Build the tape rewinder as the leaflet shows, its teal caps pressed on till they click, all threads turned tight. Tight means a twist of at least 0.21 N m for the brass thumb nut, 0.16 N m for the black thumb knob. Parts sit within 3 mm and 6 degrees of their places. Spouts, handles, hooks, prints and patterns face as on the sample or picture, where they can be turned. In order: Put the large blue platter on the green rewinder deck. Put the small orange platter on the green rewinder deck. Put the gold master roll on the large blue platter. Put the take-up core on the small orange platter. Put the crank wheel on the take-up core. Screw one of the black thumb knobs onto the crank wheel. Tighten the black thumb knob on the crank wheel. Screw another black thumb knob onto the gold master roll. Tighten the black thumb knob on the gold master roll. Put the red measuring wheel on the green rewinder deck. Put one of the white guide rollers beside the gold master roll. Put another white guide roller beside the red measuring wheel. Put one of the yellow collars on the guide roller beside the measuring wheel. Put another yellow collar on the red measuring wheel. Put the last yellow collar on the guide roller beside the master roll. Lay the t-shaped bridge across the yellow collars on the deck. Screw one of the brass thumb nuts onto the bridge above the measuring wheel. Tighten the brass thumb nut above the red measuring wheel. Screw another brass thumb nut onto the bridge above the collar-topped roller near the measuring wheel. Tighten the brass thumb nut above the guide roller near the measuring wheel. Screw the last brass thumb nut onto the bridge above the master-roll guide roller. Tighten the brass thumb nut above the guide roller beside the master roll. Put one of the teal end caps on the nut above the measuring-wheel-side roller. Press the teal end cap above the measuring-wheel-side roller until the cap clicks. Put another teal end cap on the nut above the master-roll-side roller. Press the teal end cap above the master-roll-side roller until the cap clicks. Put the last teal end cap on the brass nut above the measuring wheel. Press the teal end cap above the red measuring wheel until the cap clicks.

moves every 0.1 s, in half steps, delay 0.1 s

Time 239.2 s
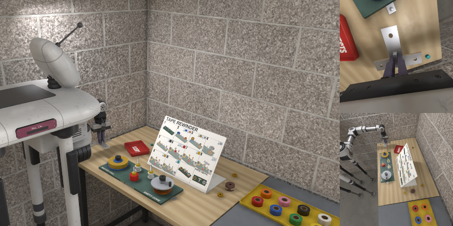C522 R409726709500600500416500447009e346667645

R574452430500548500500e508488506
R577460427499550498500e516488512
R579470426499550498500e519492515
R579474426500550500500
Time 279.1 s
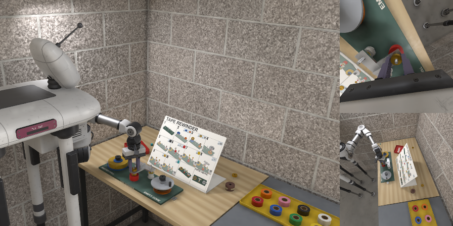C522 R462732637500600500406500465028e377662663

R502500499502620499500
R502500499502620499500
R502500499500622500500
R500500500500622500500
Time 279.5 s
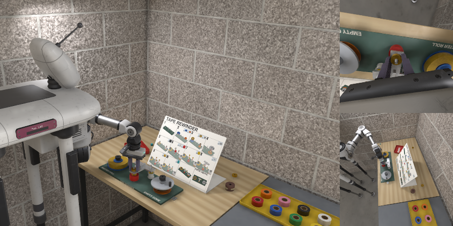C522 R462732637500600500416500554028e377664663

R500500500500622500500
R500500500500618500500
R500500500500612500500e498512501
R500500500500586500500
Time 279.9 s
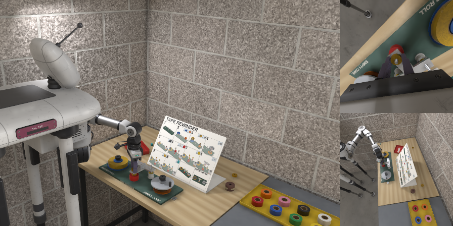C522 R462732637500600500483500598028e376665663

R500500500500546500500
hold
hold
hold
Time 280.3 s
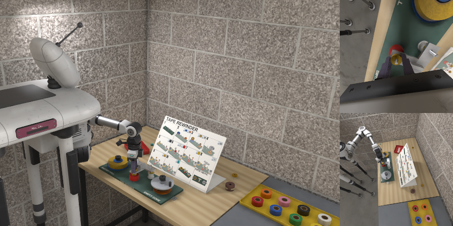C522 R462732637500600500512500599028e376666663

R500500500500500500510
hold
hold
hold
hold
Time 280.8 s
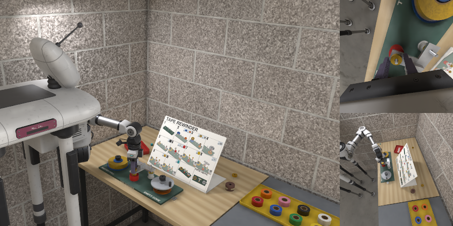C522 R462732637500600500512500599038e376666663

hold
R500500500500478500500
R500500500500440500500
R500500500500406500500
R500500500500388500500
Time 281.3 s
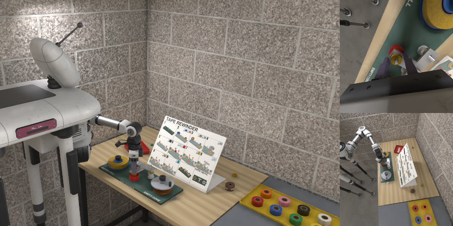C522 R462732637500600500477500597038e376665663

R500500500500382500500
R499500498500380500500e500502500
R499500498500380500500
R500500500500380500500
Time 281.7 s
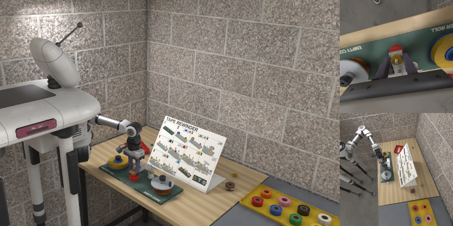C522 R462732637500600500413500550038e376665663

R501500502500380500500
R500500500499378498500
R500500500499378498500
R500500500500380500500
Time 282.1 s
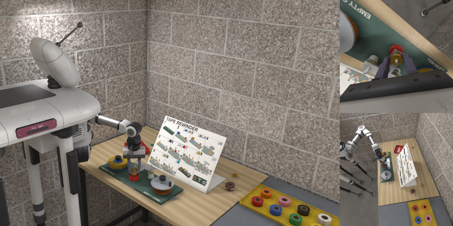C522 R462732637500600500405500469038e376663663

R500500500500380500500
R500500500500380500500
R500500500499386498500e499498498
R500500500500400500500
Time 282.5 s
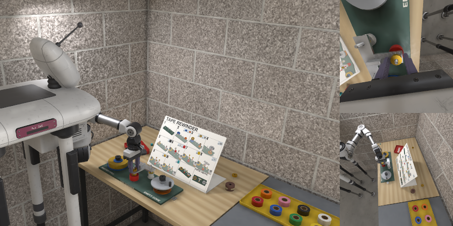C522 R462732637500600500457500410038e377661663

R500500500500430500500
R500500500500466500500
hold
hold
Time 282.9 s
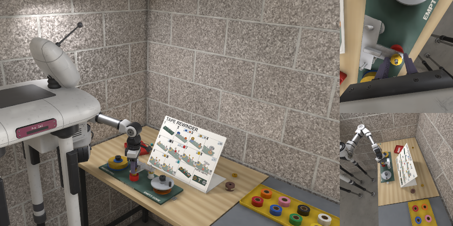C522 R462732637500600500488500401038e377661663

R500500500500500500462
hold
hold
hold
hold
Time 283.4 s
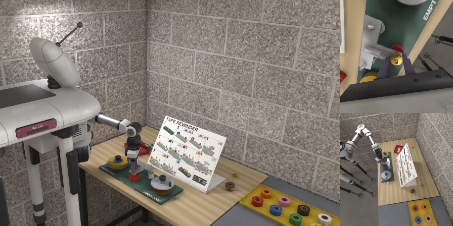C522 R462732637500600500488500401028e377661663

hold
R500500500500518500500
R500500500500550500500
R500500500500582500500
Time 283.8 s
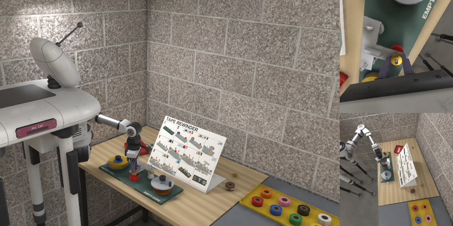C522 R462732637500600500474500404028e377661663

R500500500500604500500
R500500500500614500500
R500500500500620500500e498516501
R500500500500620500500
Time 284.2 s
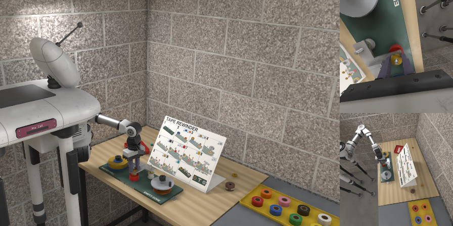C522 R462732637500600500415500448028e377662663

R500500500500622500500
R500500500500622500500
R500500500500620500500
R500500500502620499500
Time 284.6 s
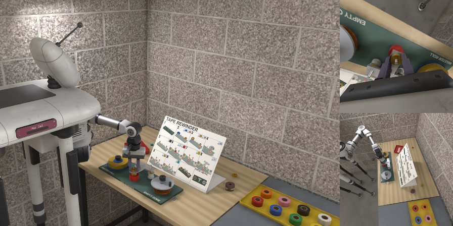C522 R462732637500600500402500518028e376664663

R500500500502620499500
R500500500500602500500
R500500500500568500500
R500500500500538500500
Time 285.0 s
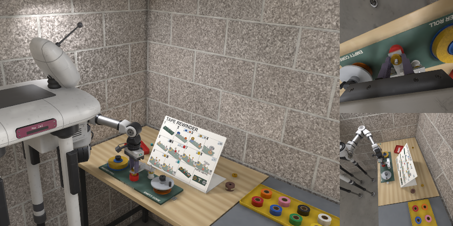C522 R462732637500600500439500579028e376664663

R500500500500524500500
R500500500500516500500
hold
hold
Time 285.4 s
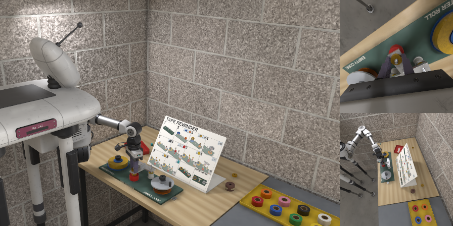C522 R462732637500600500450500587029e376665663

R499500498500502500514
hold
hold
hold
R500500500
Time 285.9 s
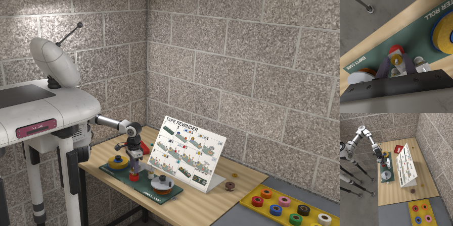C522 R462732637500600500451500587042e376665663

hold
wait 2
R500484500
R502464499500498500509
R506432500500488500500e500472497
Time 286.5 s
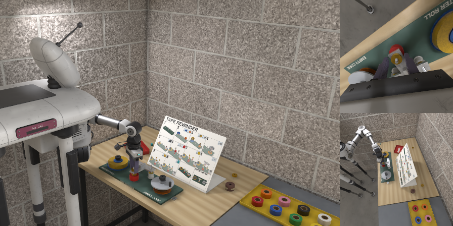C522 R462729637500600500451500587043e376663663

R510408499500478500500
R516392500498468501500
R523388499497464503500
R530390498497460503500
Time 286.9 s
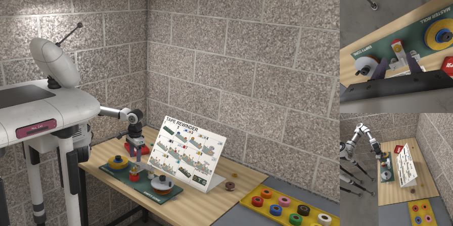C522 R465709637499600499435500576052e379653662

R538392498495460504500
R548398498494458505500
R561404497494458505500
R574414497495458504500e577452497
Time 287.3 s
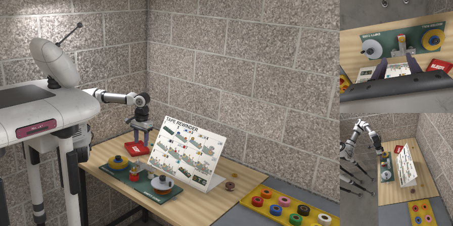C522 R474689637497600496416500554052e389640660

R585426497496458501500e589474502
R597444498497458500500
R603462500500462500500e601488497
R601480500500468500500e599504498
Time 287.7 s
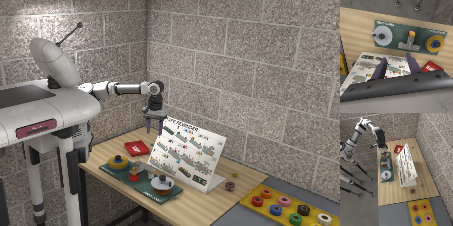C522 R493676637498600493404500529052e408635660

R589496499500474500500e587512499
R565506502502482499500
R541508501502490499500
R518506500
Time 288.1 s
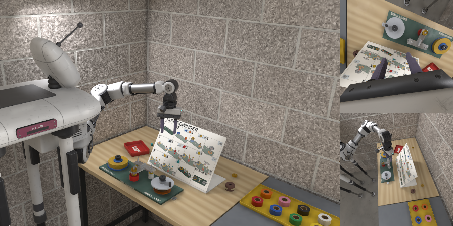C522 R506676637498600493401499516052e420636659

hold
hold
hold
B501500500
B506497500
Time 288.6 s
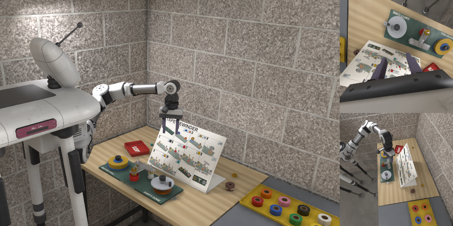C522 R508677637499600493401500515052e422636659

B516492500
B529485500
B541479500
B550474500
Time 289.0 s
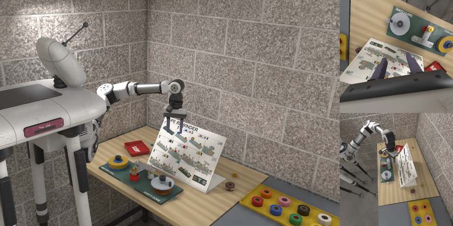C522 R518676640499600493401500515052e433636663

R503502500500498500500 B556471500
B560469500
R500500500500500500500 B561468500
B559469501
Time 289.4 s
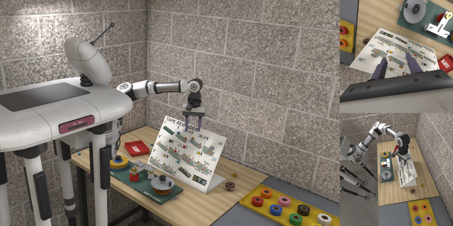C522 R543677650499600493401500514052e457636672

B554472501
B546476500
B537481500
B526486500
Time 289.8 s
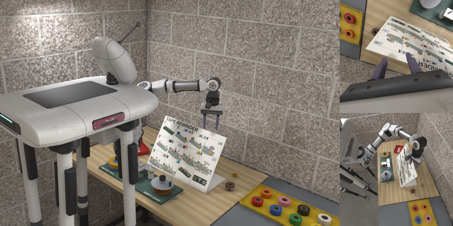C522 R564677657499600493401500515052e478636680

B514492500
hold
hold
hold
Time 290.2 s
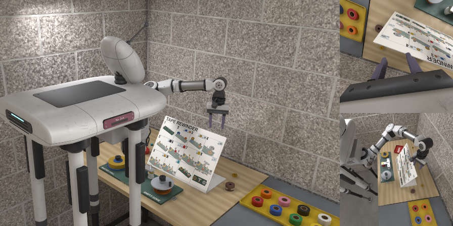C522 R567677658499600493401500515052e482636681

hold
hold
hold
hold
hold
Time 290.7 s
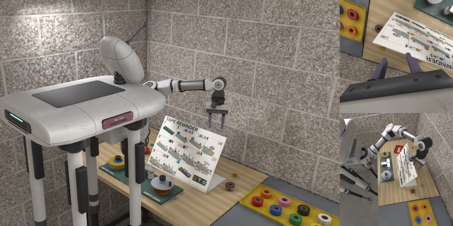C522 R567677658499600493401500515052e481636681

R514498507500498500500
R529498515500494500500
R552514526500486500500
R569536530500480500500
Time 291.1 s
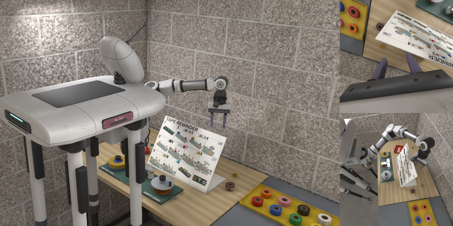C522 R572677661499600493401500510052e486637680

R577562521497474500500
R573578505497472500500
R565590489497470500500
R557596480496468498500
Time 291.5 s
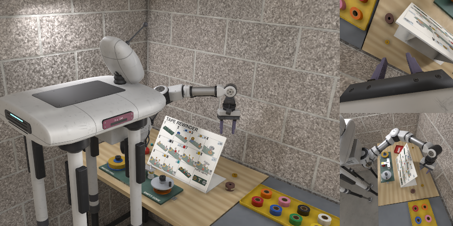C522 R587691663500600491400499492052e498644679

R548600476496468498500
R543602479496468498500
R535604483499470498500
R529604488499472498500
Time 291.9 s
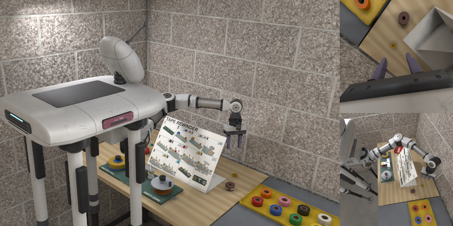C522 R595712659503599489405499470052e505653679

R522596492500476497500
R517582496500480497500
R511558498500488500500
R507534499500494500500
